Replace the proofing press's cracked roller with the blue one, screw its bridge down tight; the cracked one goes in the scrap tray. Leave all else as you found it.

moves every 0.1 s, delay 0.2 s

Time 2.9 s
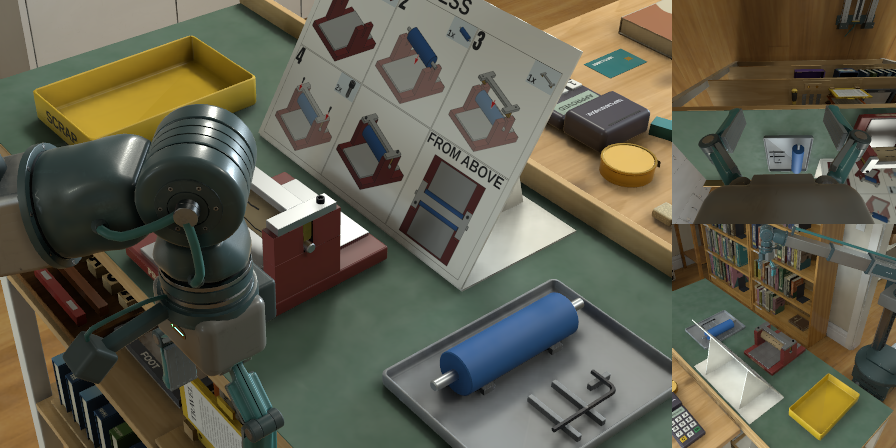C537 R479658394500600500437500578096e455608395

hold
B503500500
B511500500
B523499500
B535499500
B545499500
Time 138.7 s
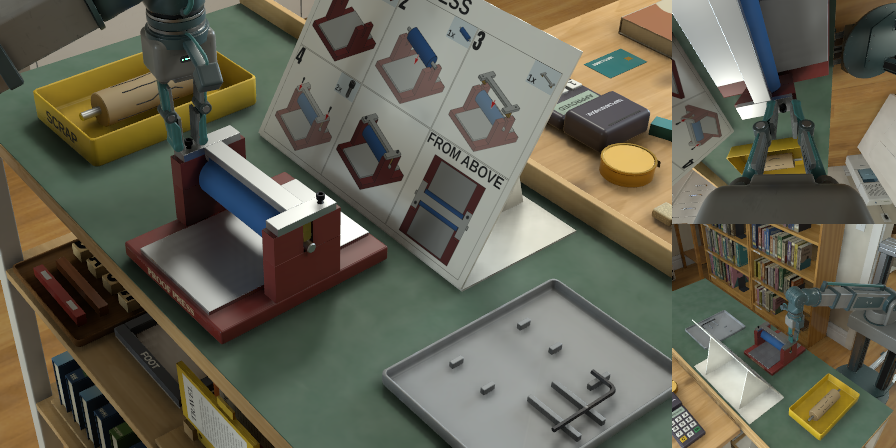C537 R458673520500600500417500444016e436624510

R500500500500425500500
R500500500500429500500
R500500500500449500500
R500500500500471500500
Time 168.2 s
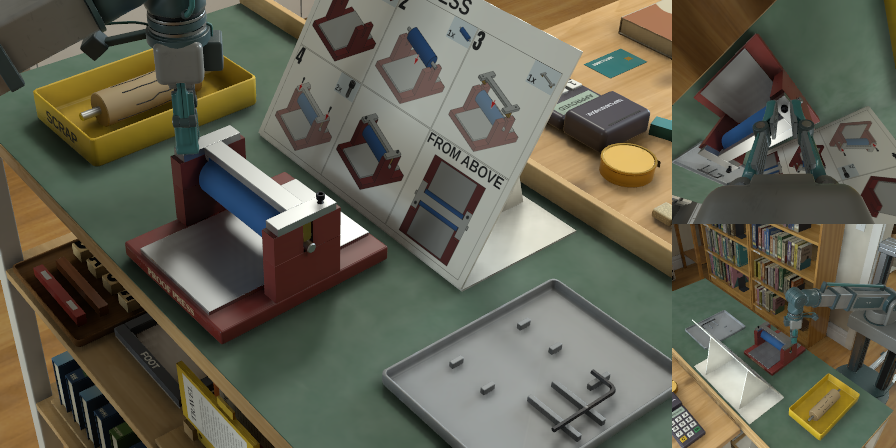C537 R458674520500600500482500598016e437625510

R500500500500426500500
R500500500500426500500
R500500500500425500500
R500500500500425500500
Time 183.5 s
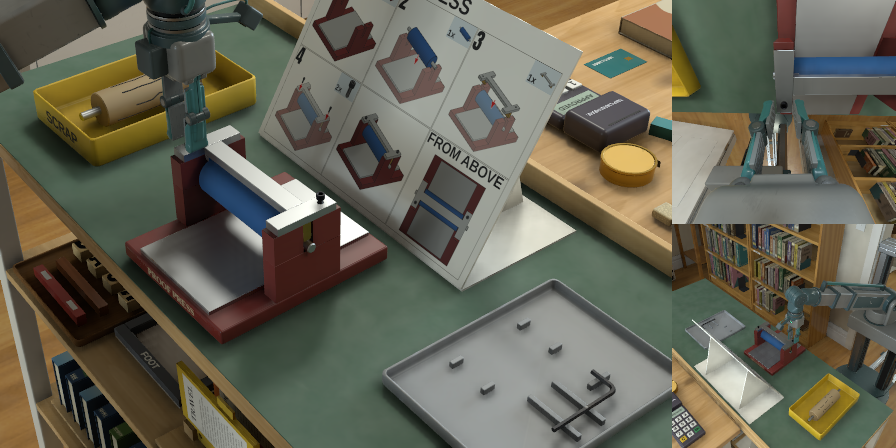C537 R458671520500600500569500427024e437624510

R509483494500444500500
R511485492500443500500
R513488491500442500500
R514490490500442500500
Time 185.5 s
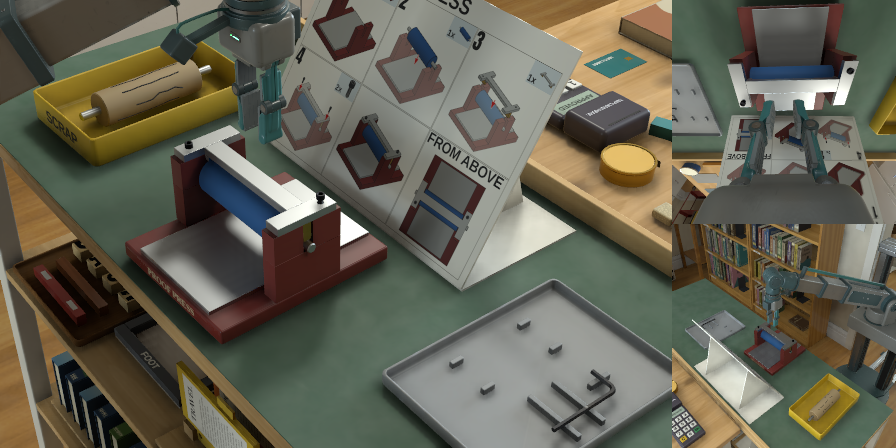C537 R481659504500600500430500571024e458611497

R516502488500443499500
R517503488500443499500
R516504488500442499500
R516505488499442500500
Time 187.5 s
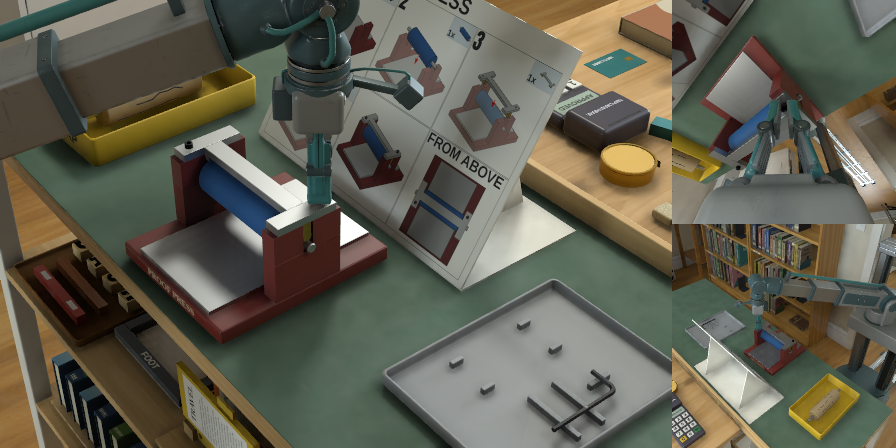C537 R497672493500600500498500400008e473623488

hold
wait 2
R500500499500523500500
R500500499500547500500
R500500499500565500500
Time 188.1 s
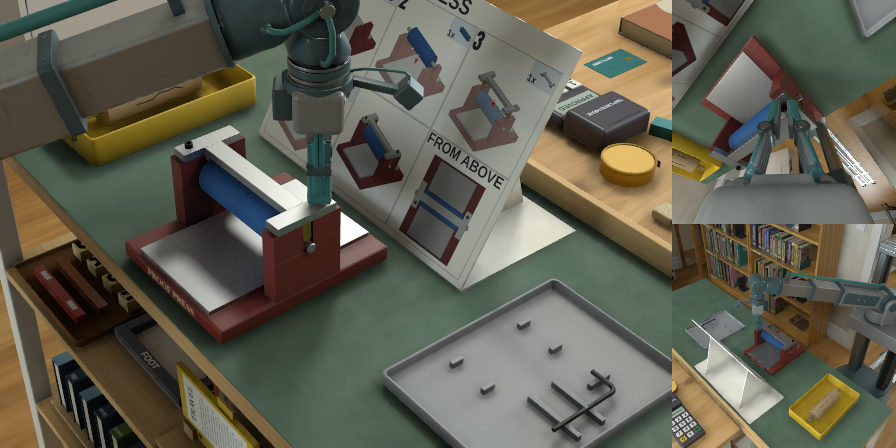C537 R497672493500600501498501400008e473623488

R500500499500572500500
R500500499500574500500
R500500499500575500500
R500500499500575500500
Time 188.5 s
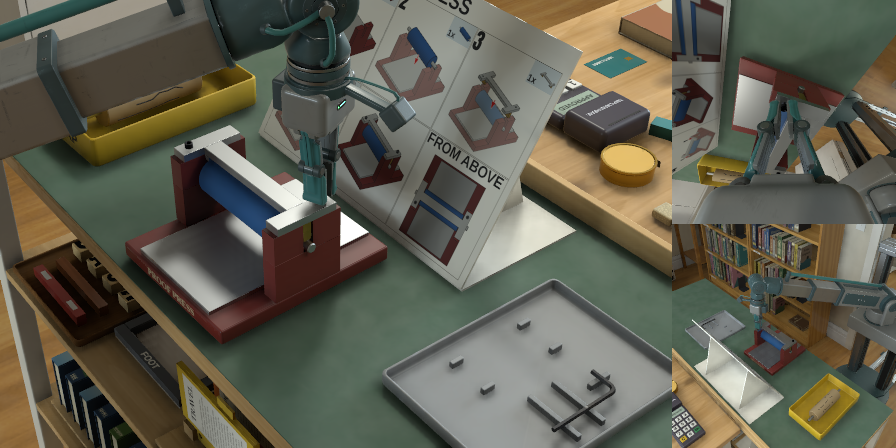C537 R497672493500600501443501418008e473623488

R500500499500575501500
R500500499500575501500
R499500498500575501500
R499500498499575501500
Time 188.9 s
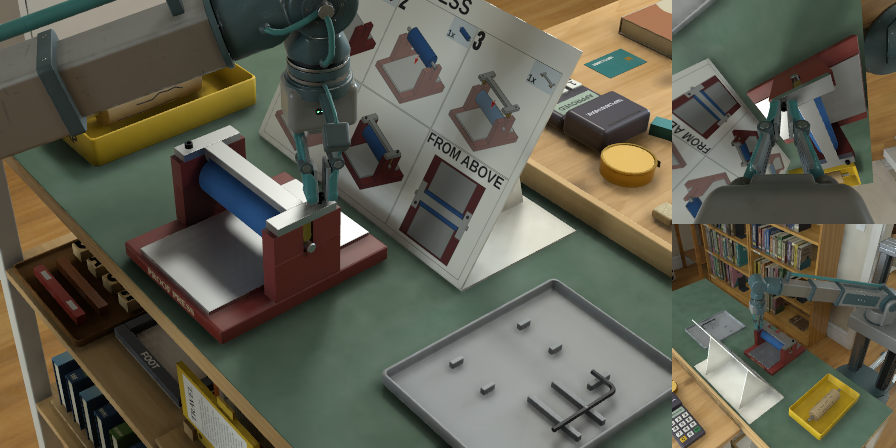C537 R497672493501600501401501487008e473623488

R499500498499575501500
R499500499499575501500
R499500499500575500500
R498500499500575500500
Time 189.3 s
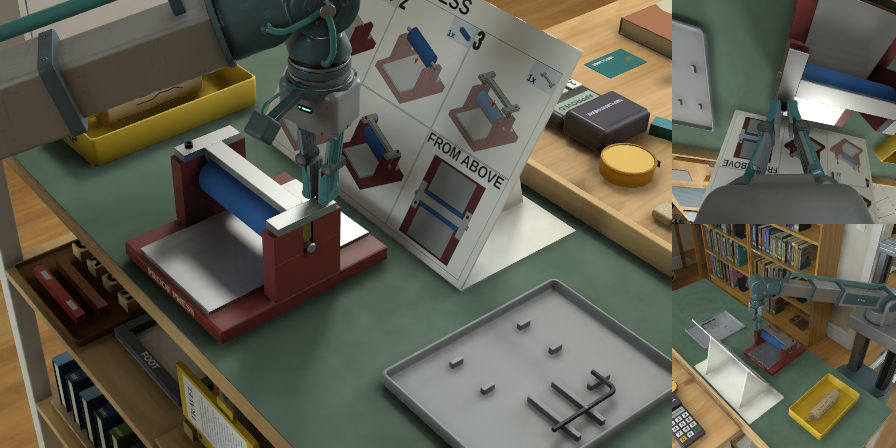C537 R497672493500600500424500565008e473623488

R498500499500575500500
R498500499500575501500
R498500499500575501500
R498500499500575501500
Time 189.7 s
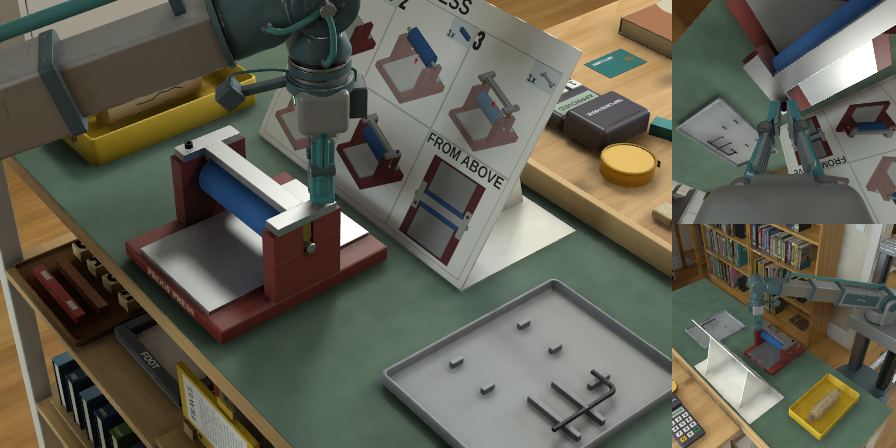C537 R497673493501600500497500600008e473623488

R498500499500575501500
R498500500500575501500
R499500500500575500500
R499500500500575500500
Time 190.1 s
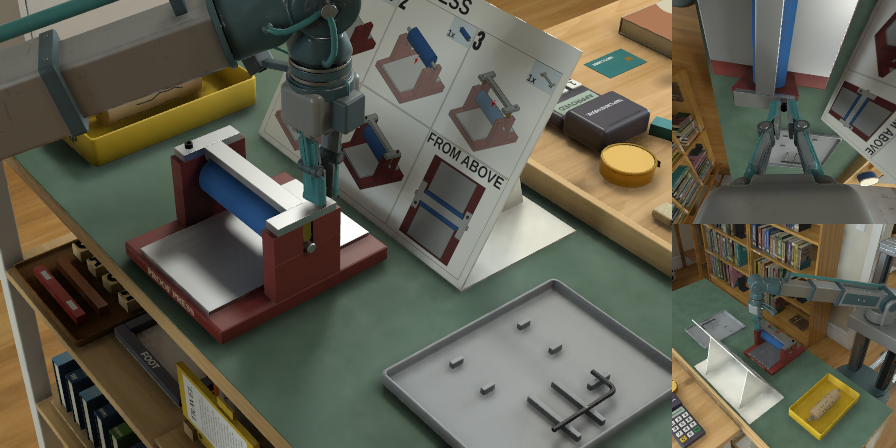C537 R497673493500600500572500569008e473623488

R499500500500575500500
R499500500500575500500
R499500500500575500500
R499500500500575500500
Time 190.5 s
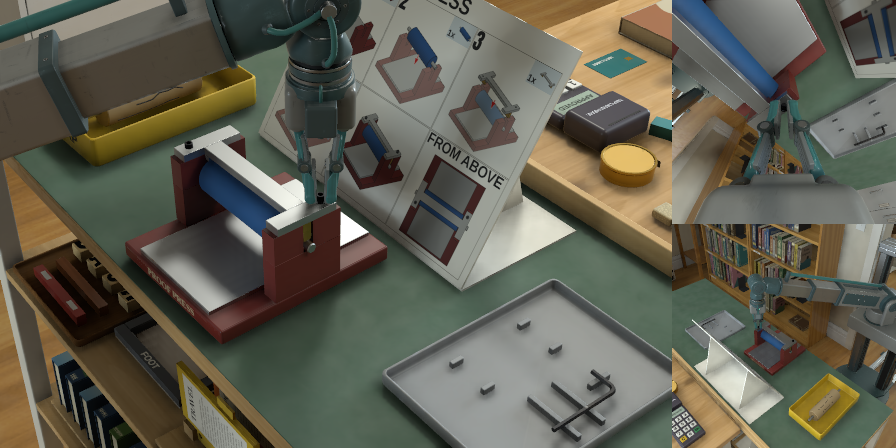C537 R497673493500600500600500492008e473623488

R499500500500571500500
R500500500500552500500
R500500500500529500510
R500500500500511500508
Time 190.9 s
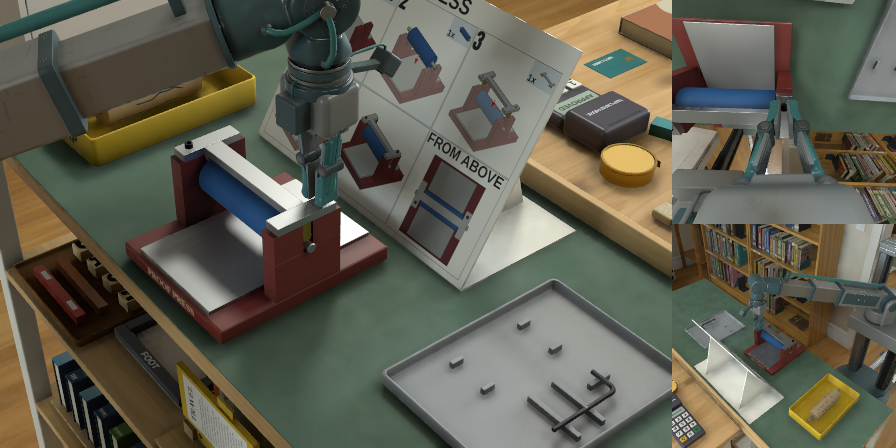C537 R497673493500600500561500421008e473623488

hold
hold
R500500500
hold
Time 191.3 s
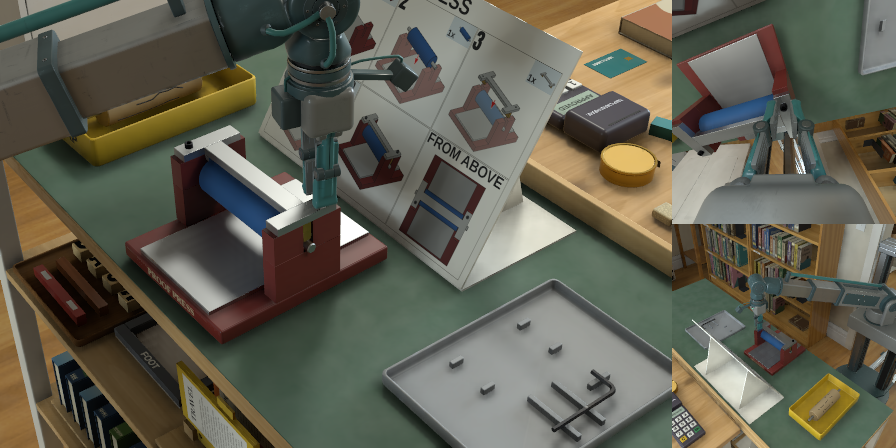C537 R497673493500600500539500408016e473623488

hold
R500500500500477500500
R500500500500454500500
R500500500500435500500
R500500500500428500500
R500500500500426500500
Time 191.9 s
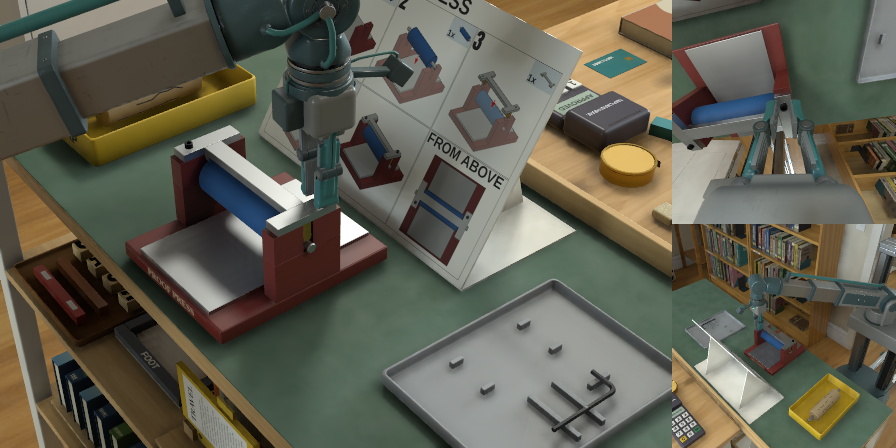C537 R497673493500600500557500418016e473623488

R500500500500425500500
R500500500500425500500
R500500500500425500500
R500500500500426500500
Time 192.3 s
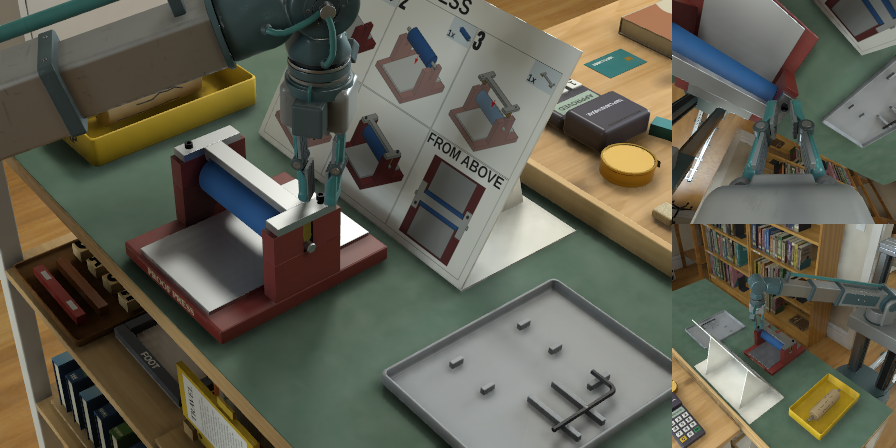C537 R497673493500600500599500484016e473623488

R500500500500426500500
R500500500500426500500
R500500500500425500500
R500500500500425500500
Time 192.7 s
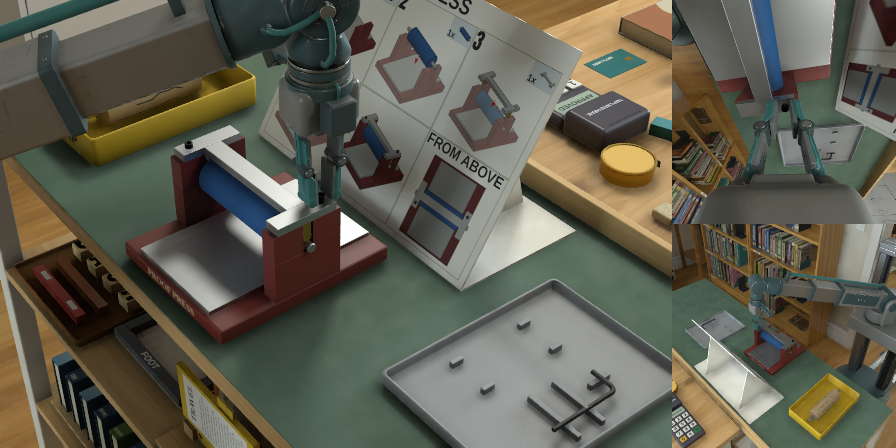C537 R497673493500600500578500563016e473623488

R500500500500425500500
R500500500500425500500
R500500500500425500500
R500500500500426500500
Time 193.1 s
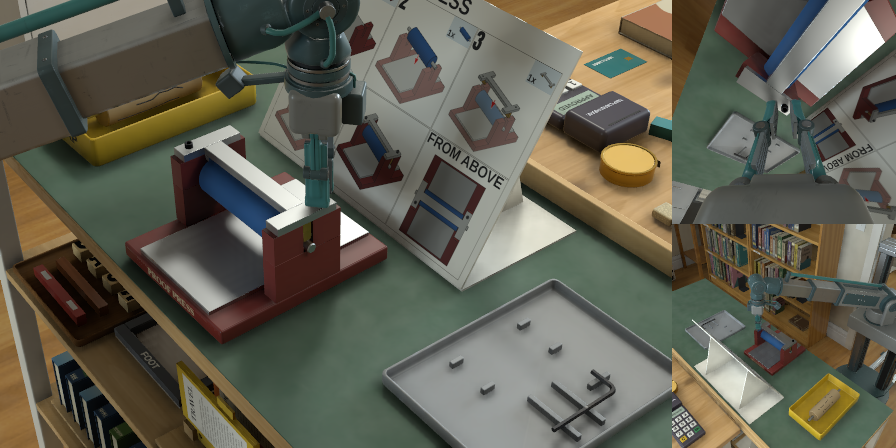C537 R497673493500600500505500600016e473623488

R500500500500426500500
R500500500500426500500
R500500500500425500500
R500500500500425500500
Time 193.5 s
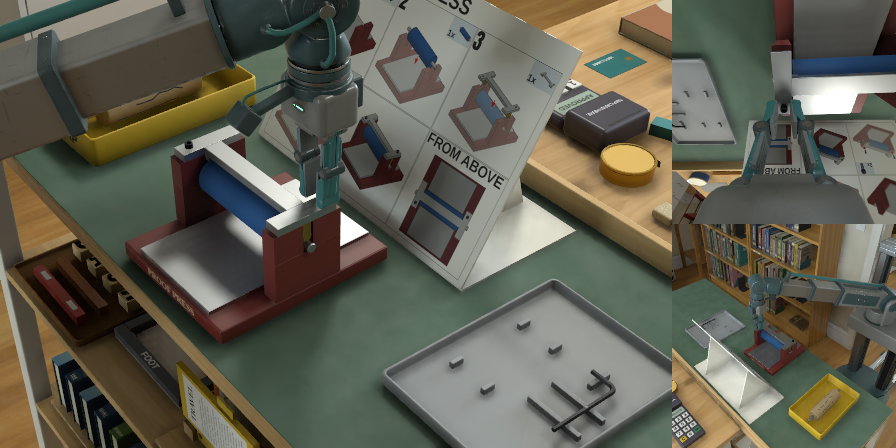C537 R497673493500600500429500571016e473623488

R500500500500425500500
R500500500500425499500
R500500500500425499500
R500500500500426500500
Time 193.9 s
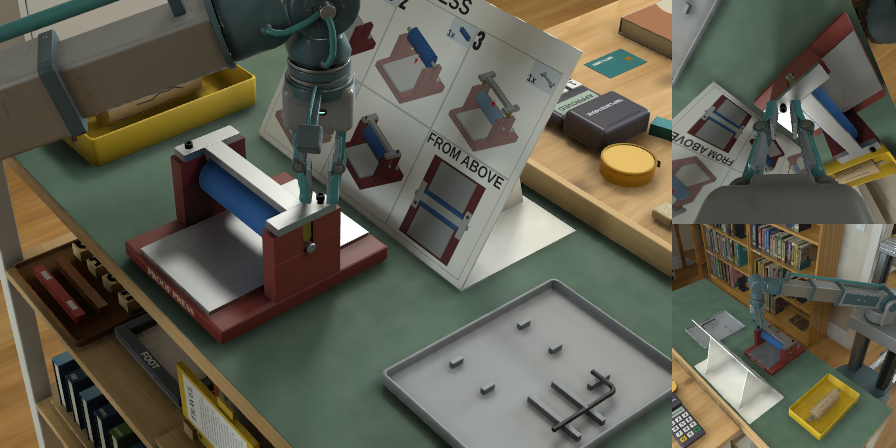C537 R497673493500600500400500495016e473623488

R500500500500426500500
R500500500500426500500
R500500500500429500500
R500500500500448500500
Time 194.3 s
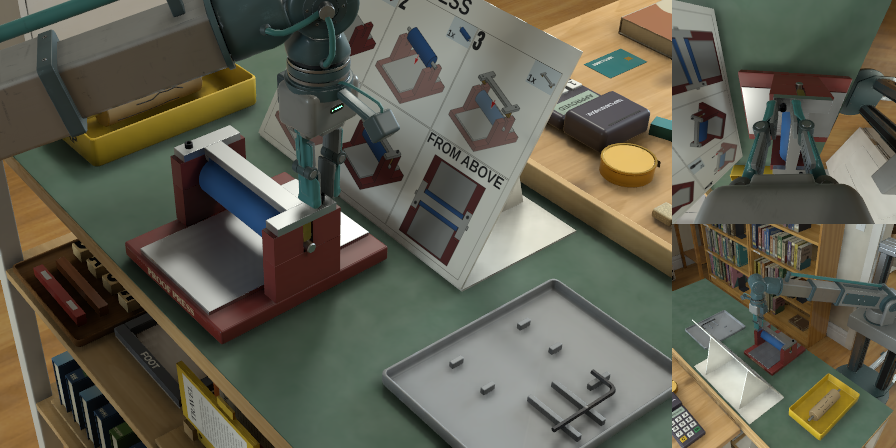C537 R497673493500600500437500423016e473623488

hold
hold
R500500500500497500484
hold
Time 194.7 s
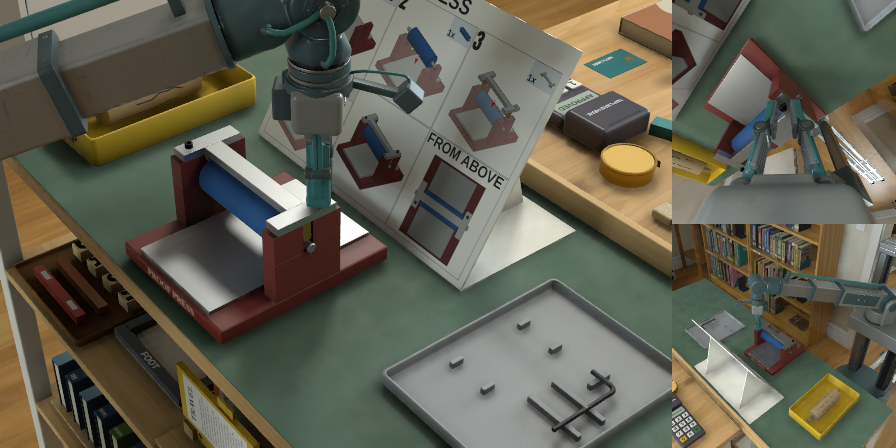C537 R497673493500600500495500400016e473623488

hold
hold
hold
hold
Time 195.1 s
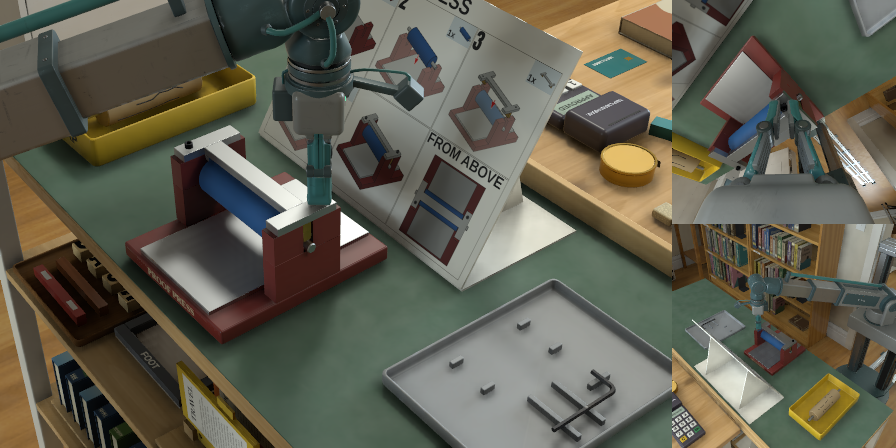C537 R497673493500600500498500400009e473623488

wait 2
R500500499500523500500
R500500499500546500500
R500500499500565500500
R500500499500572500500
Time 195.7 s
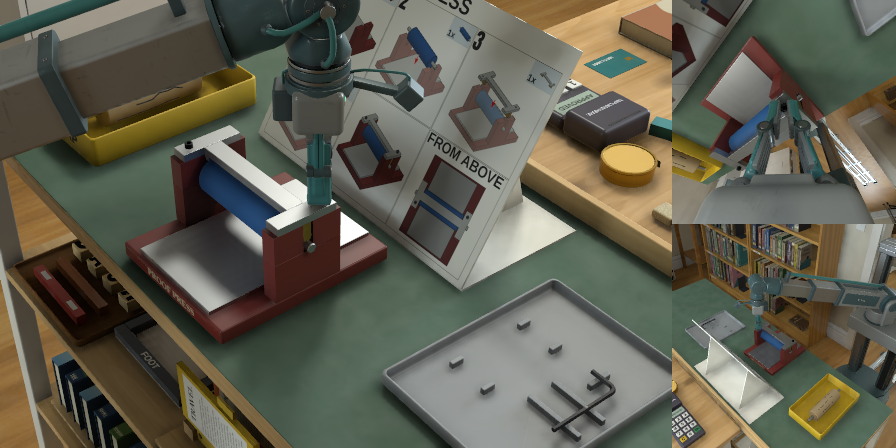C537 R497673493500600500494500400009e473623488

R500500499500575500500
R500500499500576500500
R500500499499576500500
R500500499499575500500
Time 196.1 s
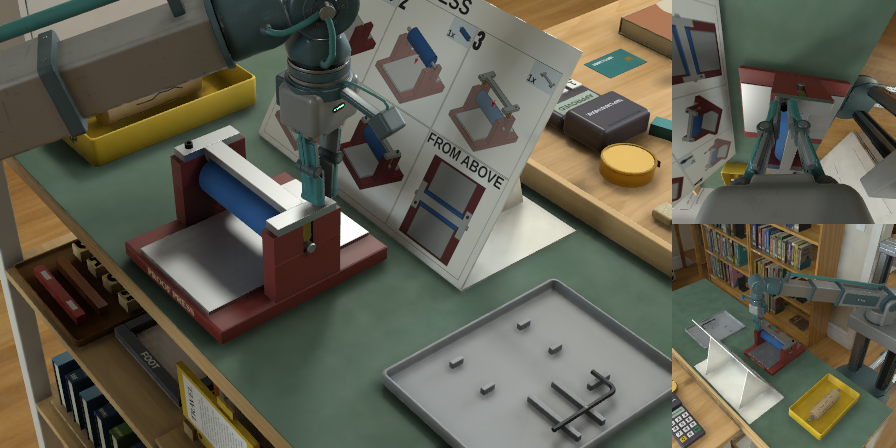C537 R497673493500600501428501431009e473623488

R499500498499575500500
R499500498500575500500
R499500498500575500500
R499500498500576501500
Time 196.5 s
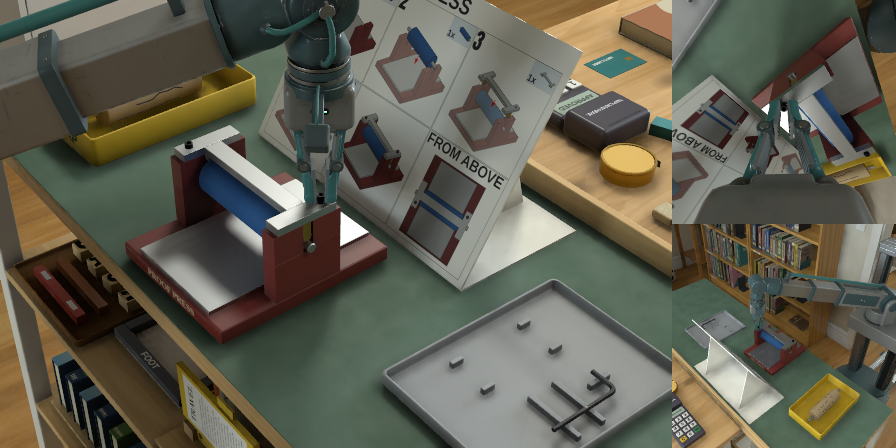C537 R497673493501600500400501508009e473623488

R499500498500576501500
R499500499500576501500
R498500499500575501500
R498500499500575501500
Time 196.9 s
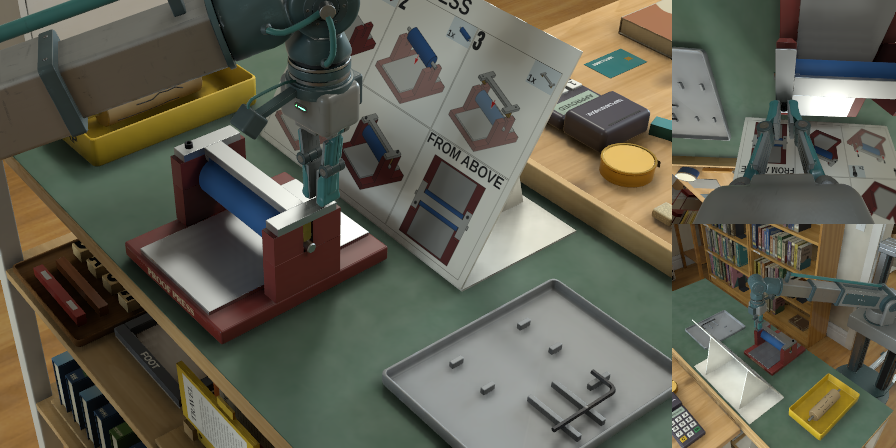C537 R497673493501600500439500579009e473623488

R498500499500575501500
R498500499500575501500
R498500499500575500500
R498500499500575500500
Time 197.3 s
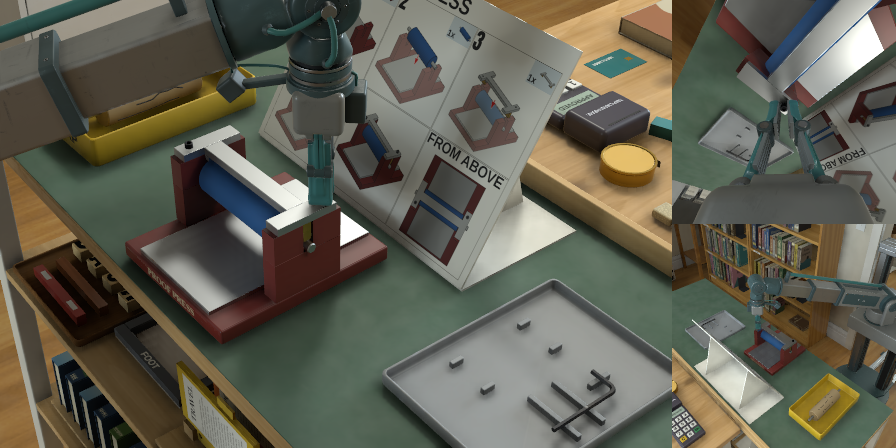C537 R497673493500600500518500598009e473623488

R498500500500576500500
R499500500500576501500
R499500500500575501500
R499500500500575501500
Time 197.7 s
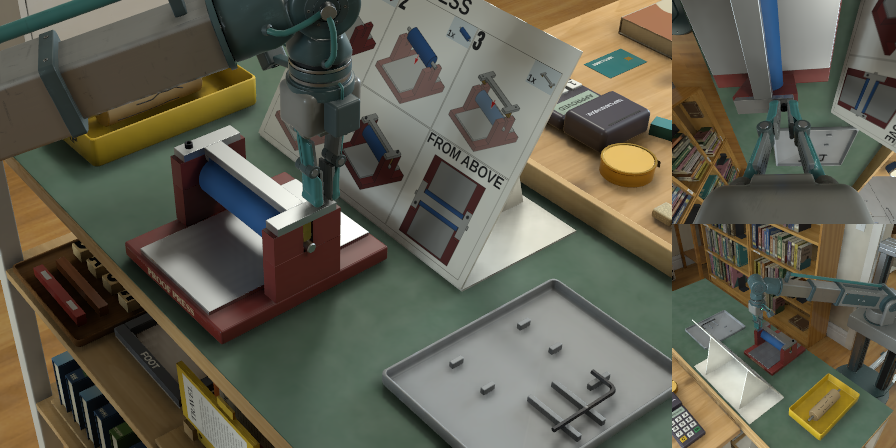C537 R497673493500600500585500553009e473623488

R499500500500575500500
R499500500500575500500
R499500500500575500500
R499500500500571500500
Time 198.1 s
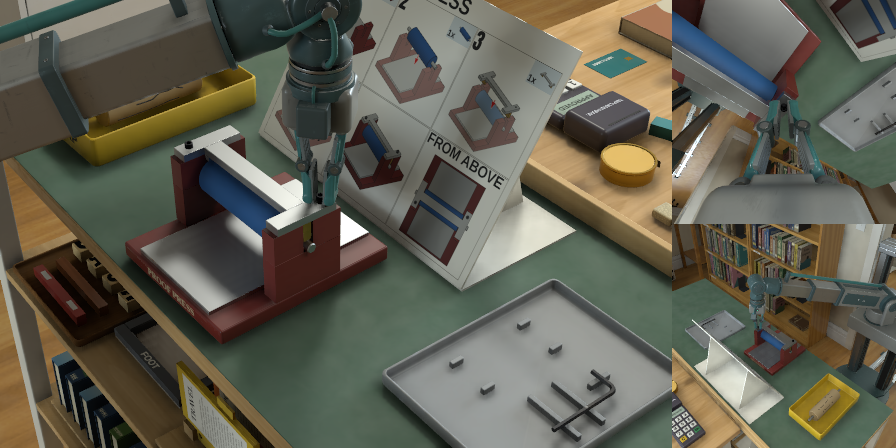C537 R497673493500600500596500471009e474623488

R500500500500551500500
R500500500500529500510
R500500500500511500507
hold
